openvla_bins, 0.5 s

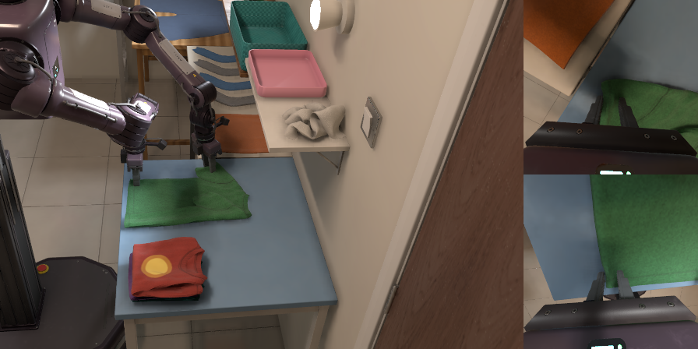R -412 17 1806, -9 80 60, 14 60 -78, 22. L -180 -29 1893, 5 76 65, 63 48 -61, 28. Base. Camera 1203, 9 -77 -63

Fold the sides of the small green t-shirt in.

129 131 124 129 128 127 24 132 131 124 129 129 128 32 128 128 128
